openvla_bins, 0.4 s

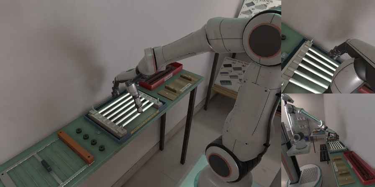R -61 35 979, 0 79 61, -71 -43 56, 136, tips 22 -16 175, 33 149 177, 9 149 178, -14 57 94, -30 55 85. Base. Camera 1570, -2 -81 -58

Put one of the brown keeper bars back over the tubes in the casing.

124 130 125 128 134 132 230 128 140 129 129 118 129 128 121 128 128 128 128 128 128 128 128 128 128
